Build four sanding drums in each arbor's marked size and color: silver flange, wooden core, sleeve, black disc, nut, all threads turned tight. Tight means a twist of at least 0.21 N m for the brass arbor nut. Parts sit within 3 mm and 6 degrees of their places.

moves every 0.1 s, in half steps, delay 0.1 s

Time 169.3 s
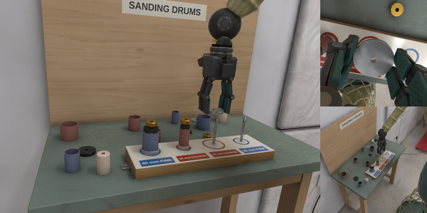C516 R542545415499600501597501525054e612392390

R505514479
R501516492
R499524498
R500534500
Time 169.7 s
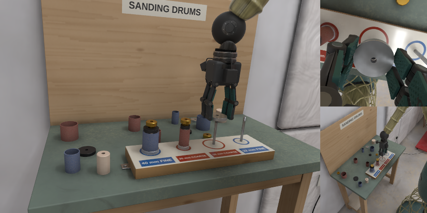C516 R543548412499600501597501526054e608393390

R500550500e459522525
R499566498e445530530
R500568500
R500558500
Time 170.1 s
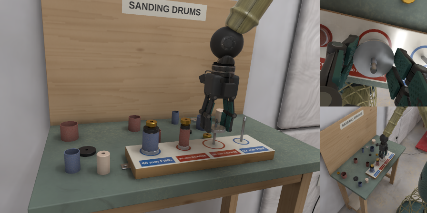C516 R543560412499600500597501526054e597398396

R499538498
R499520498
R500508500
hold
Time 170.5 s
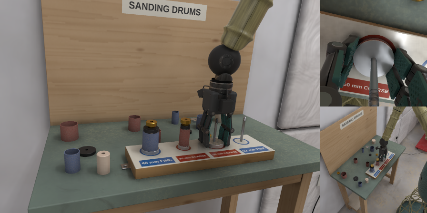C516 R543568412499600501597501526054e590401397

hold
R500502500500500500515
hold
hold
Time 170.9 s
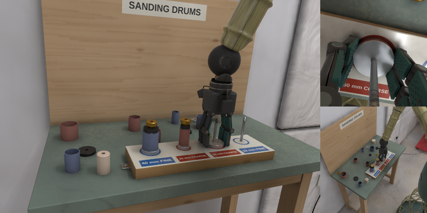C516 R543568412499600501597501526065e590401397

hold
hold
hold
R500484500
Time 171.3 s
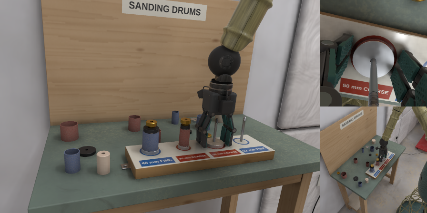C516 R543568412499600501597501526069e590401397

R500464500
R502434499e569472479
R501414502500500500495e592468473
R508410521
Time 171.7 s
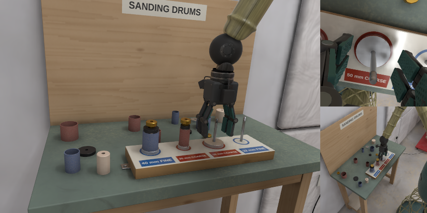C516 R543555412499600501597501525069e603395393

R516422545
R523456572499498498500
R530488592499496498500e567536530
R534510601e555546541
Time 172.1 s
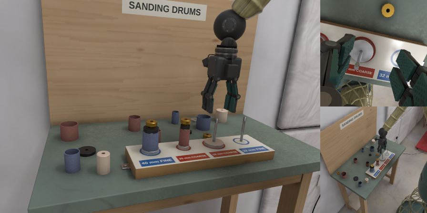C516 R547544423499600501596500527064e617394391

R534516601500498500500e543546538
R534516597e533544535
R532516595502496499500e529546533
R532518598e524546532
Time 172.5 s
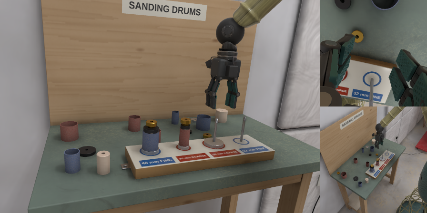C516 R556548448499600500596501529064e630408402

R533518600503498500500e521546532
R533518600503498500500e520546530
R532516598e515548531
R532516595500496500500
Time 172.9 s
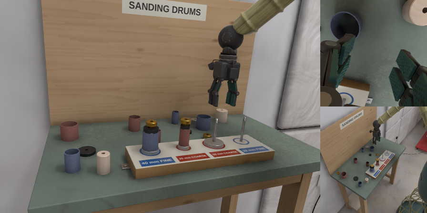C516 R563552469499600500595501530064e635419409

R532516595
R529522583
R520524565503498500500e498540524
R511524539e499530518
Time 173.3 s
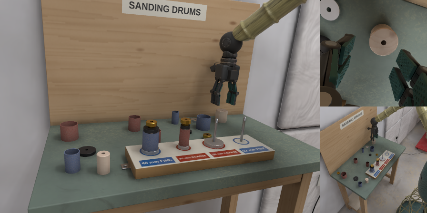C516 R569556487499600499595501532064e636429415

R506520518e495518511
R500510503e495506504
Re498500501
hold
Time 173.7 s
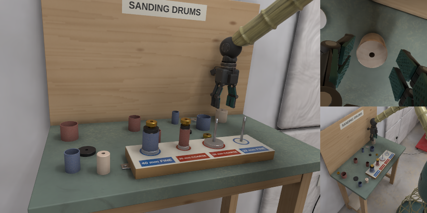C516 R570559490499600500595501533064e635431417

R499498498
hold
hold
hold
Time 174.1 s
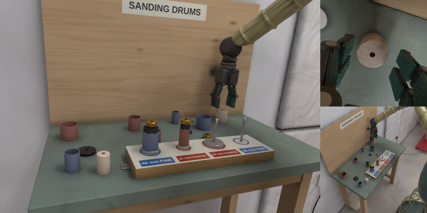C516 R570559490499600500595501533064e635431417

R496498498
hold
hold
hold
R500510497
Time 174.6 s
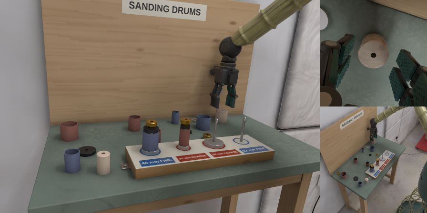C516 R570559490499600500595501533064e635431417

R500524497
R500536497
R499540498
R499532498e494518509
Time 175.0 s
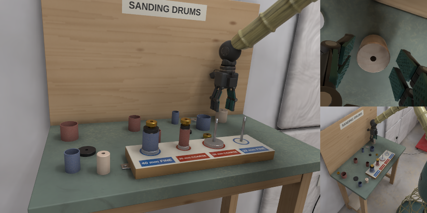C516 R570565490499600500595501533064e633434419

R500520497e498514507
R500508497e500506503
Re498502501
hold
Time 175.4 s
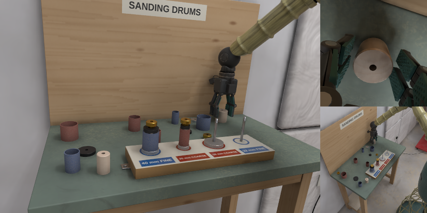C516 R570569490499600500595501533064e632436420

hold
R499498498500500500474
hold
hold
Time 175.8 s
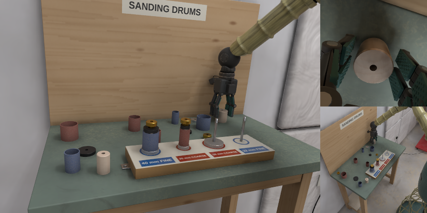C516 R570569490499600500595501533054e632436420

hold
R500498500
R499484496
R496466488
R483452460e506460478
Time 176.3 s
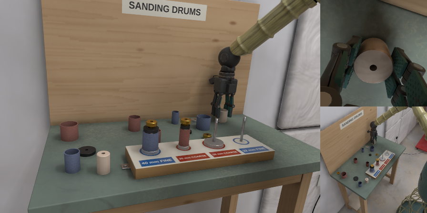C516 R570567489499600500595501533046e633434418

R470448432e503446470
R463452413e496440468
R462460407e491444467
R459466403e485444466
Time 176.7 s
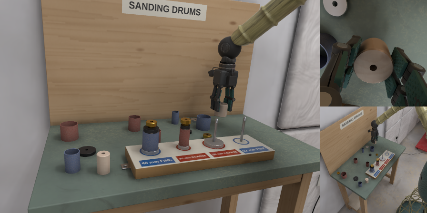C516 R563557474499600501594501533046e632421411

R462468404499500498500e484448467
R461464402e481448467
R461464402e480448465
R459466403e477450465
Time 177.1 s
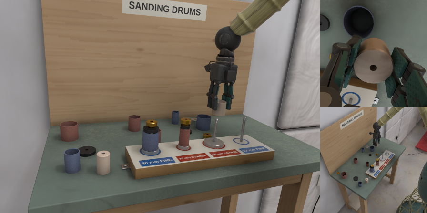C516 R555550454500600501595500533046e628409404

R459466403e476454463
R459466403e474454462
R462468407e473456463
R466470416e475462466
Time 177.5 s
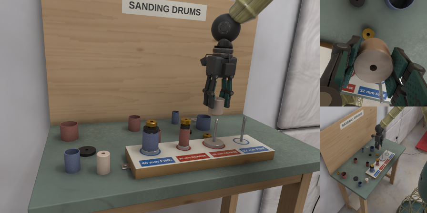C516 R548544435499600501595500533046e623401397

R471474430e482470471
R479482451e489482481
R486490471
R492496486
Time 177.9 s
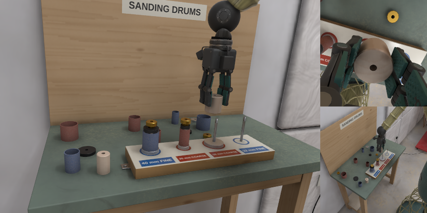C516 R542539420500600501595500533046e618394390

hold
hold
hold
R505500486
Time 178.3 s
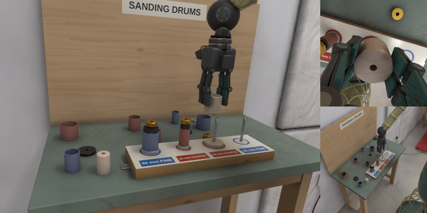C516 R541538418499600500595500533046e618393390

R510504473497500500500
R511508467
R510510470
R504512482
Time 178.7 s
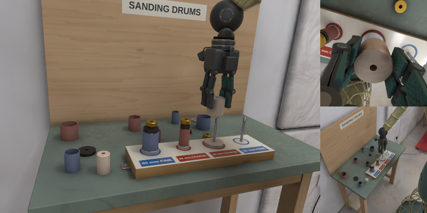C516 R543540413499600499594501533046e617392388

R500514493
R500520500e493512515
R500530500498500501500e489516518
R500546500e469518522
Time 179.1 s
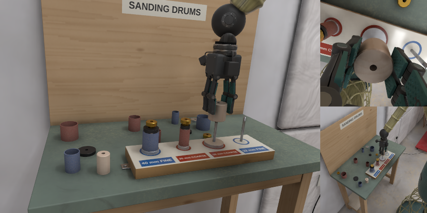C516 R543544412500600499594501533046e615393391

R500558500e452520525
R499558498e449520525
R499550498e455520520
R500534500e471516514
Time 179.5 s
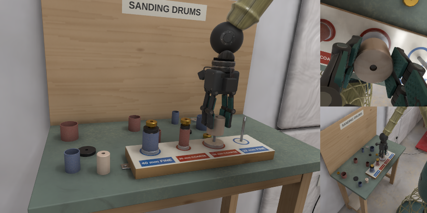C516 R543556412499600498594501533046e605398396

R500520500e483508507
Re492504503
hold
hold
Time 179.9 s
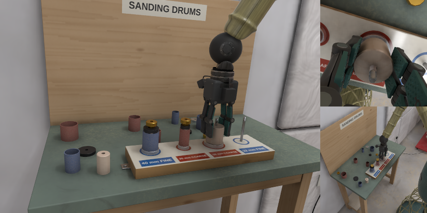C516 R543560412499600499595501533046e602399397

R500500500500500500515
hold
hold
hold
hold
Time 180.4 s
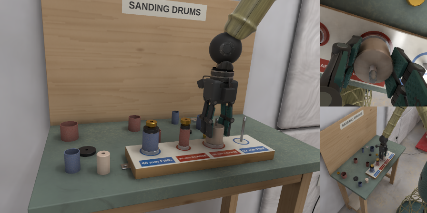C516 R543560412499600499594501533046e602399397

hold
hold
R499500498
hold
hold
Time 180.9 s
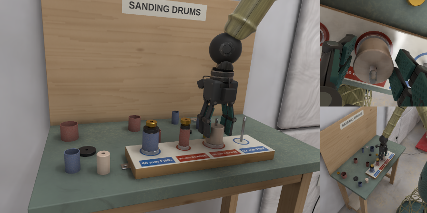C516 R543560412499600499595501533061e602399397

R500484500
R498462501
R490436500e549478476
R478420501500500500507e550476473
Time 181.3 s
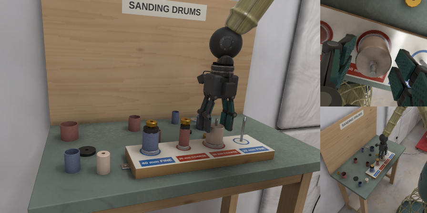C516 R542552412499600499595501533061e608396394

R448434506e511486485
R415462510e462500503
R396492514e429514515
R392508515502500499500e414522521
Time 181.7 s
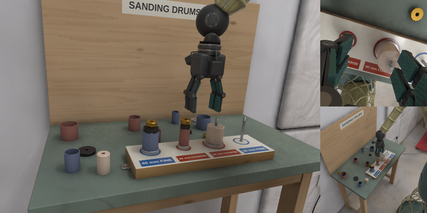C516 R526543414499600499594501533068e603395393

R393514514
R395514512
R392516512
R393516514e422536515
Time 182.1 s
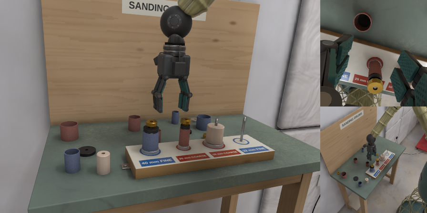C516 R503545417500600499595500533068e583401396

R393514514e423540514
R396514514e423540509
R395516512e422540505
R392516512e422542505
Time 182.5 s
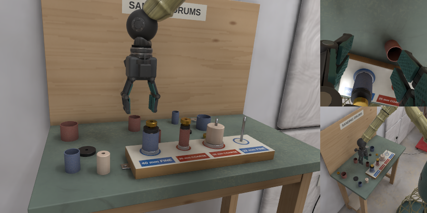C516 R480548420500600499595500533068e566410398

R393516514e422546502
R395514515e423548499
R395516512e426552497
R393514514504500502500e426554494
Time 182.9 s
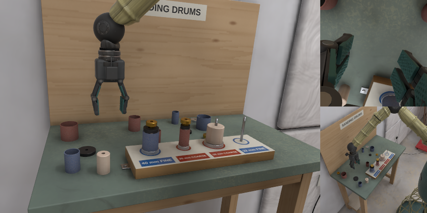C516 R457551423500600499595500533068e549421399

R393516514
R396516514
R412520512
R427522509
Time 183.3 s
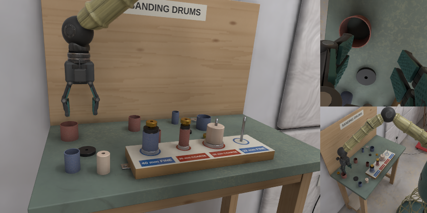C516 R436554425500600500595500533068e533433396

R455524506
R480522503
R495514504
hold
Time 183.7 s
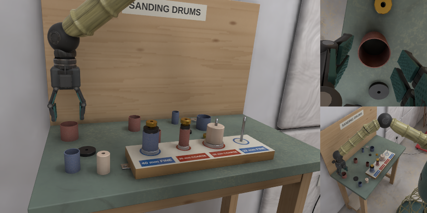C516 R429559426500600500595500533068e528440395

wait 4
R502500499
hold
hold
hold
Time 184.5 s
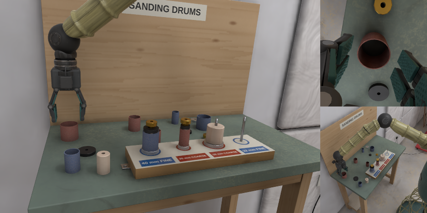C516 R429559426499600501595501533068e528439395

R500512500
R500524500
R502536499e494524509
R502540499
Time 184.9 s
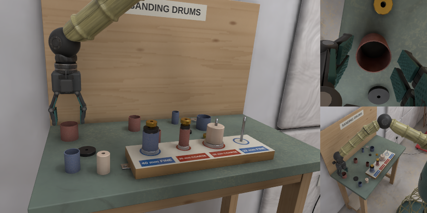C516 R429564426499600501595500533068e527442396

R502534499
R500522500
hold
R499502498
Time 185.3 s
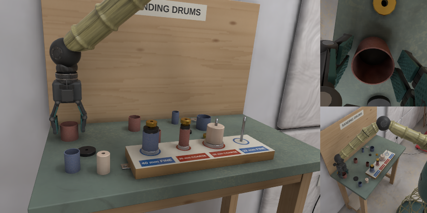C516 R430569426499600501595501533068e526445397

hold
hold
R502500499500500500480
hold
hold
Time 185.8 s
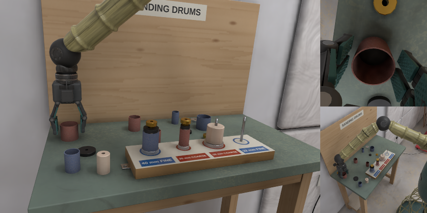C516 R430569426499600501595501533052e526445397

hold
R500496500
R502484499500500500496
R512470499
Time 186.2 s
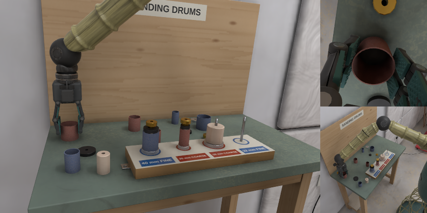C516 R430568426499600501595501533051e526444397

R540460498
R574456496
R595462495e573430516
R603470492e577438518
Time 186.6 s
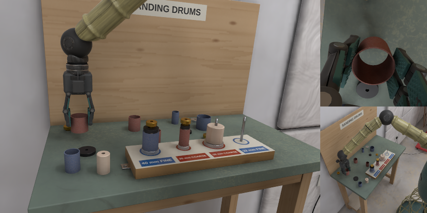C516 R443560425498600501595501533051e537431398

R606476492
R606476492
R604476493
R604476493e578452505
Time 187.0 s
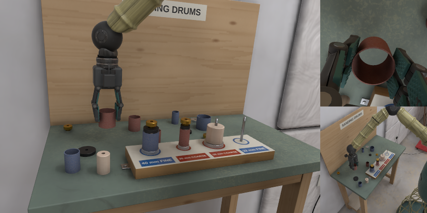C516 R466555424498600501595501533051e554418399

R604476493
R604476493
R606476492
R606476492e584462496
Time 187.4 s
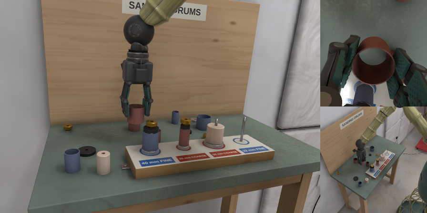C516 R489550422498600501595501533051e572408399

R604478493e586466496
R604478493e586468492
R602476494e588470488
R604476493
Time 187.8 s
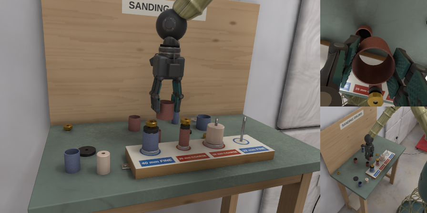C516 R511545421498600501595501533051e591400397

R606476492
R601476493
R590480494e585484480
R578484495e575490485
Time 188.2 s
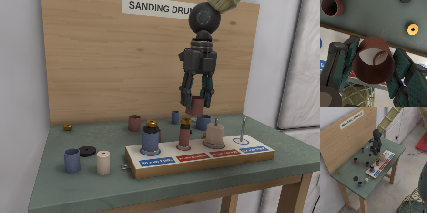C516 R532540420498600501594501533051e611395392

R555488497
R532492499
R512496499
hold
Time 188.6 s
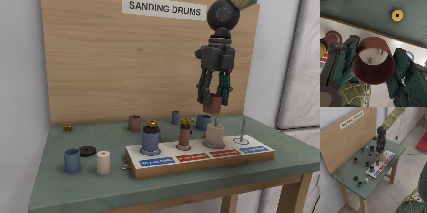C516 R541538419499600501595501533051e618394390

R500500500
hold
R500500497
R505500486
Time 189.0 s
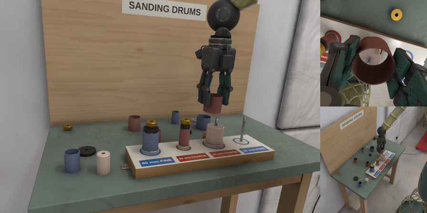C516 R541538419499600501595500533051e618393390

R510504473
R511518465
R511530467
R505534479e478506511
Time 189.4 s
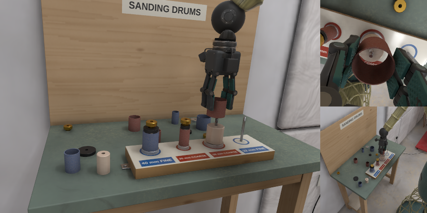C516 R543542413499600501594500533051e615392388

R501532494e482512516
R502526499
R500518500
R499524498
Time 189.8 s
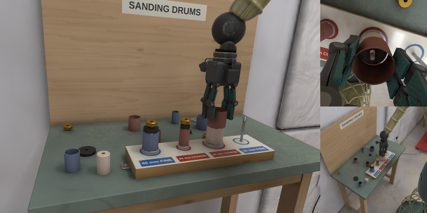C516 R543548412499600501594501533051e612394391

R500538497
R500548500
R500550500
R500538500e471518518
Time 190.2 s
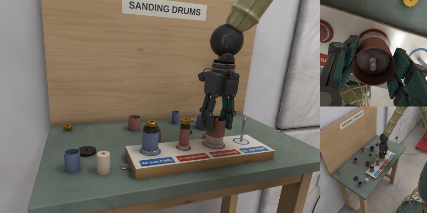C516 R543557412499600500595500533052e603397395

R500520500e485512511
R500508500e494504505
Re497500500
hold
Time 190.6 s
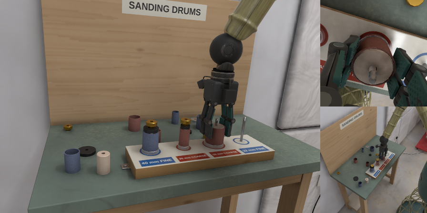C516 R543560412499600501595501533052e601398396

hold
R500500500500500500514
hold
hold
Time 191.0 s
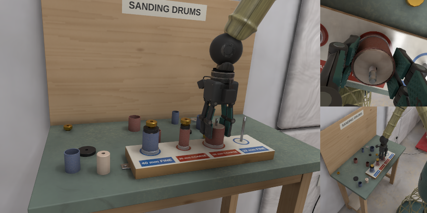C516 R543560412499600501594501533056e601398396

hold
hold
hold
R500482500
R499464498
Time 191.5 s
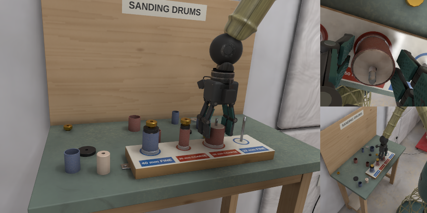C516 R543560412499600501594500533066e601398396

R498436497
R490418497e565472470
R465420496
R435440493
